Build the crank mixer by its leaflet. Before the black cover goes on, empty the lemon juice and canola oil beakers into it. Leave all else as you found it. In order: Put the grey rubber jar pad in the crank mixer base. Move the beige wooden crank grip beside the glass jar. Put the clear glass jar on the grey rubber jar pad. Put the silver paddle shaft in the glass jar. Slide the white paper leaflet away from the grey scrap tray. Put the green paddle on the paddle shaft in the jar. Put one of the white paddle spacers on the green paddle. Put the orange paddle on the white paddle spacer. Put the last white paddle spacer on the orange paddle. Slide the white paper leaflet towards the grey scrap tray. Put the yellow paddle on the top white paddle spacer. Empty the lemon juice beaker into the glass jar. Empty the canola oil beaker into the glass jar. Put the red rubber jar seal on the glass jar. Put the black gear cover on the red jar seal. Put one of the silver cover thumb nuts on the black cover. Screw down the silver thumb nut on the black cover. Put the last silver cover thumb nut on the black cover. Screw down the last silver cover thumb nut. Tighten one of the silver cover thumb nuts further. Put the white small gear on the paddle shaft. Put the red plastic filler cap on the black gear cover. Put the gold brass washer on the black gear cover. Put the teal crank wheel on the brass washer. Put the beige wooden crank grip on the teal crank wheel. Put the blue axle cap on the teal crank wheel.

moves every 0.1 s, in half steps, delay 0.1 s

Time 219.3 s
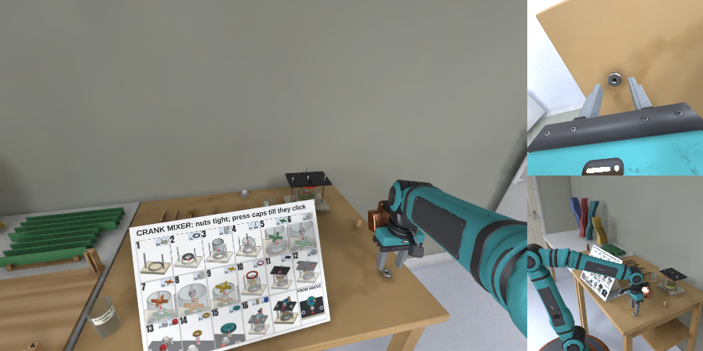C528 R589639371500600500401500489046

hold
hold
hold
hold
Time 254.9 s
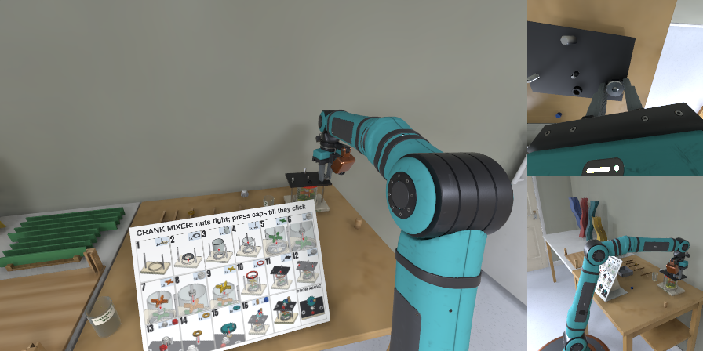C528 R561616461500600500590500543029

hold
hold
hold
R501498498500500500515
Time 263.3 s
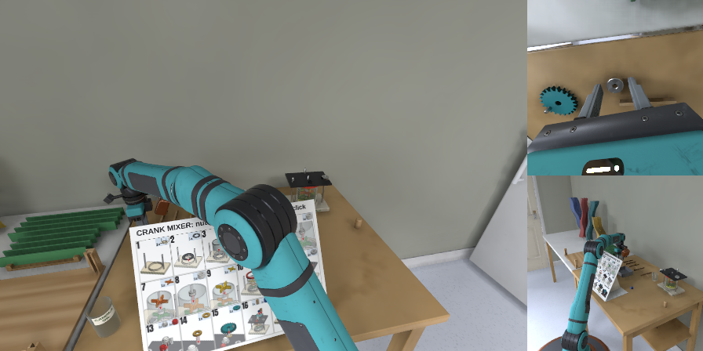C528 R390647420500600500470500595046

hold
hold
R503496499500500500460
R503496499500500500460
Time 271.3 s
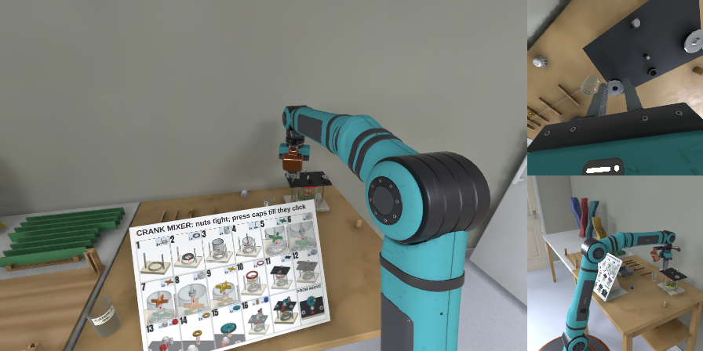C528 R528612458500600500598500481028

hold
hold
hold
hold
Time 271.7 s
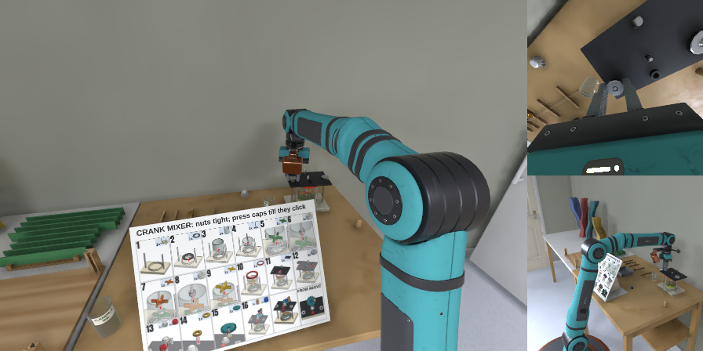C528 R528614457500600500598500481028

hold
hold
hold
hold
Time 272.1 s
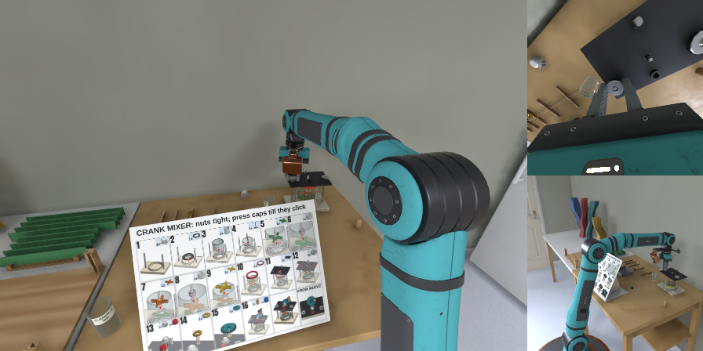C528 R528614457500600500598500481028

R502500500500544500500
R502500500500590500500
R502500500500628500500
R504500499500644500500
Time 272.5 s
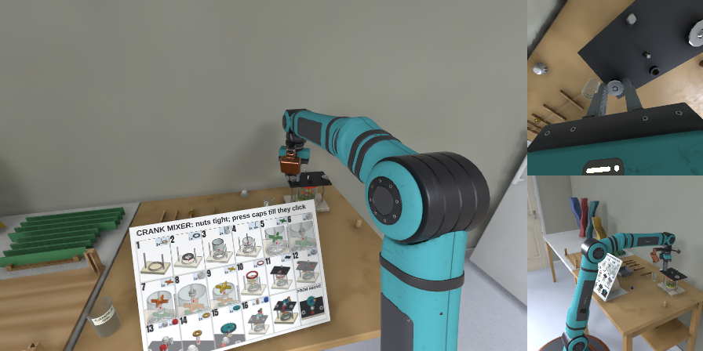C528 R528614457500600500594500466028

R503500498500650500500
R503500497500652500500
R502500497500654500500
R504500497500654500500
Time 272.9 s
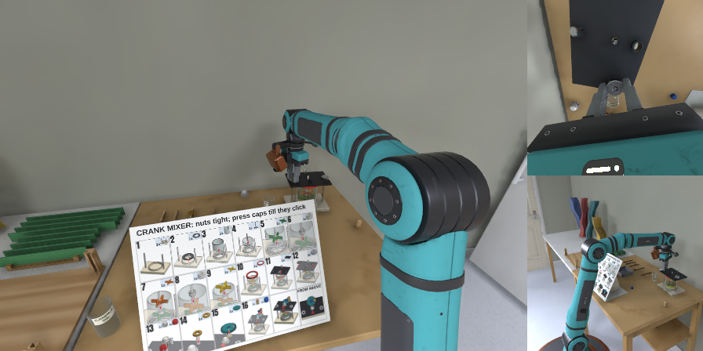C528 R528614457500600500535500406028

R502500499500654500500
R502500498500652500500
R502500498500652500500
R501500497500652500500
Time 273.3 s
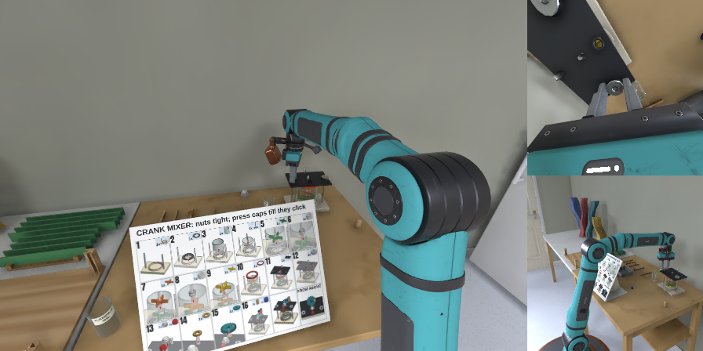C528 R528614457500600500465500406028

R503500498500654500500
R503500497500654500500
R502500497500654500500
R501500498500654500500
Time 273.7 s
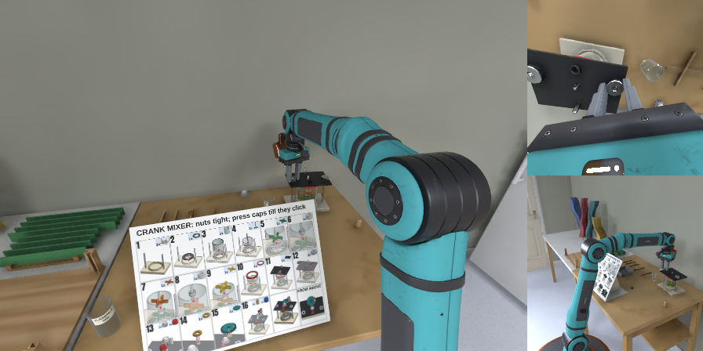C528 R528615457500600500408500460028

R502500498500654500500
R502500498500654500500
R502500498500652500500
R501500497500652500500
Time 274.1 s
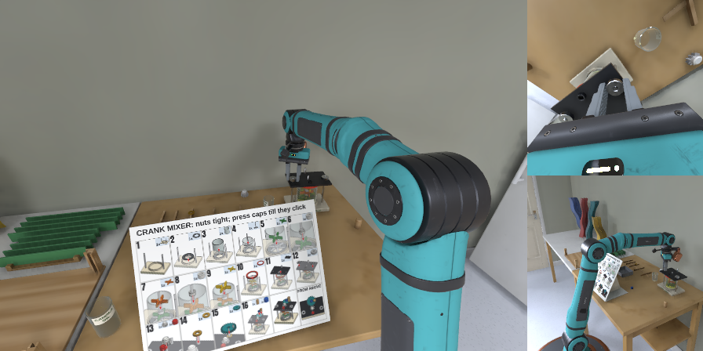C528 R528615457500600500408500538028

R502500499500652500500
R501500499500654500500
R501500498500654500500
R503500499500654500500
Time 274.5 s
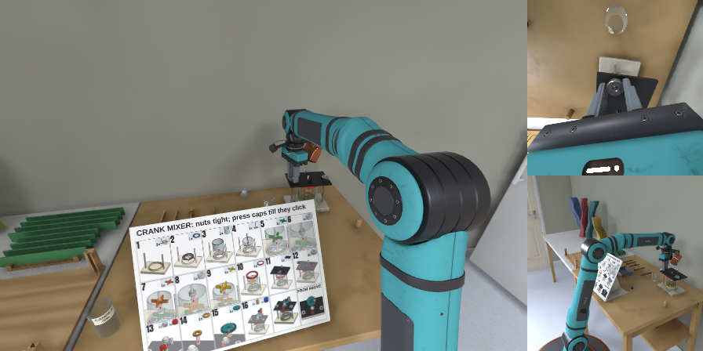C528 R528615457500600500473500596028

R502500498500654500500
R502500498500654500500
R502500500500652500500
R502500499500620500500
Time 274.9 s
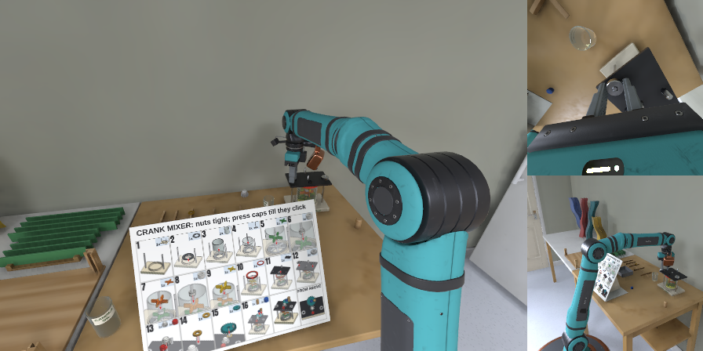C528 R528615457500600500542500591028

R502500499500578500500
hold
hold
hold
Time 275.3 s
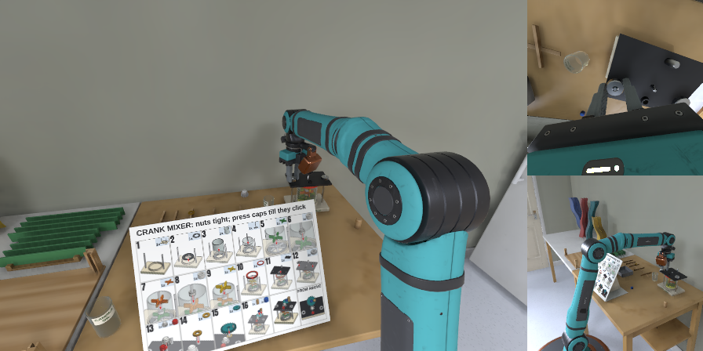C528 R528615457500600500581500558028

hold
hold
R501500498500500500514
R501500498500500500509
